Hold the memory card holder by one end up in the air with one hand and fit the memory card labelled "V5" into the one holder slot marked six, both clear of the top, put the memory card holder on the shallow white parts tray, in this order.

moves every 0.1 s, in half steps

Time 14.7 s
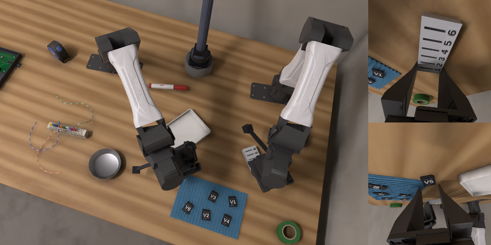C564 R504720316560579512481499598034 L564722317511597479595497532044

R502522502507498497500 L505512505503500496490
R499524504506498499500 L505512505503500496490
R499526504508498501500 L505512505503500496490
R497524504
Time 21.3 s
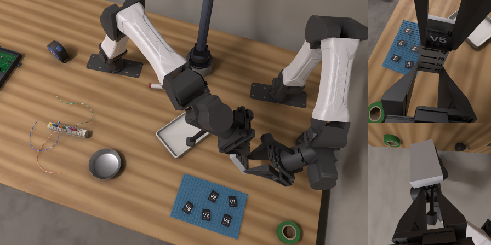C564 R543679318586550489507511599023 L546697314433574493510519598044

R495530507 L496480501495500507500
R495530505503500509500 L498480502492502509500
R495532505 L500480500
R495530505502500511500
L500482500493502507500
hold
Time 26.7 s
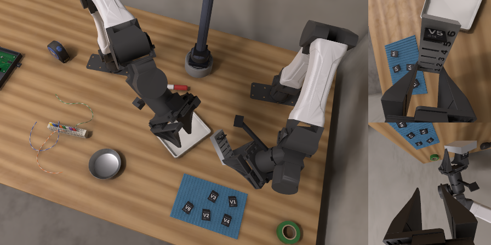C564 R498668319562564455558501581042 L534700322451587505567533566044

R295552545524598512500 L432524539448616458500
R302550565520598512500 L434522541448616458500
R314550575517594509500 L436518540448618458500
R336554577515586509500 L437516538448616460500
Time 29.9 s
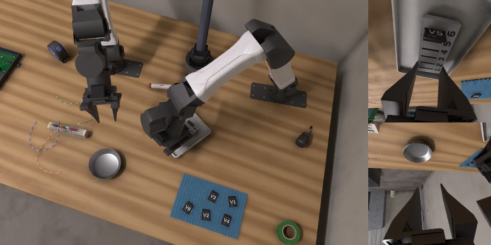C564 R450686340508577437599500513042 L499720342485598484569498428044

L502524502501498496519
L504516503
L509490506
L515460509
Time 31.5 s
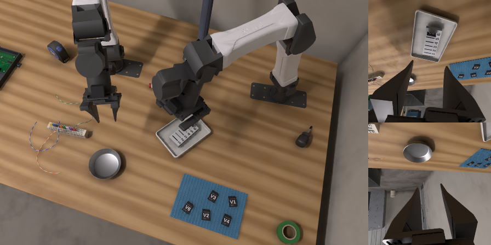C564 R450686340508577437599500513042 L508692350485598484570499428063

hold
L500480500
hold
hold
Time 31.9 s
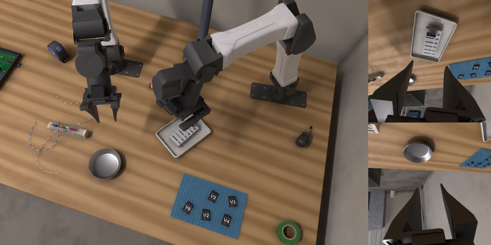C564 R450686340508577437599500513042 L508692350485598484570499428063

hold
hold
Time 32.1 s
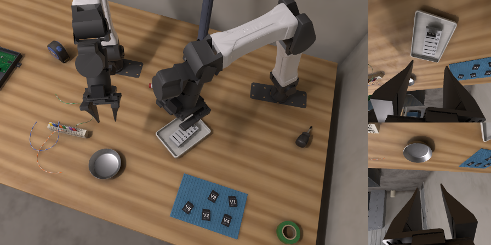C564 R450686340508577437599500513042 L508692350485598484570499428063

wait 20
L500480500
done
